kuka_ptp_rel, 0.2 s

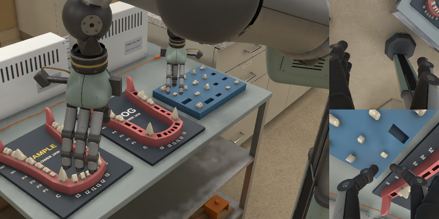R joints 51 76 -86 94 -56 -12 5, 388 -495 97, 0 -1 -100, -17 99 -1, 21, tips 0 -20 145, 23 103 129, 0 19 147, -23 101 131. L joints 133 60 -128 126 -78 17 -119, 425 317 403, 0 0 -100, 0 -100 0, 126, tips 0 76 145, 23 -74 147, 0 -74 147, -23 -74 147. Torso joints 901. Base. Camera 203 929 882, 13 -83 -54, -98 -18 5

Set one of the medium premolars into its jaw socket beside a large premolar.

R: PTP_REL {A1 -0.54, A2 2.22, A3 -0.74, A4 -0.54, A5 1.67, A6 1.75, A7 -10.55}
R: GRIP(20.6)
